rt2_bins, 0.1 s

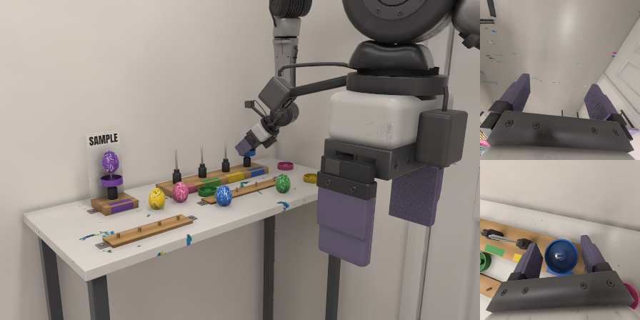R 49 -719 87, 46 -57 -68, -78 -62 0, 67. L 423 254 262, 1 0 -100, -96 -29 -1, 94. Base. Camera 665 493 396, -43 -87 -25, -90 44 0

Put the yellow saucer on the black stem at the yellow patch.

0 124 132 129 130 128 124 74 128 128 128 128 128 128 0 128 128 128
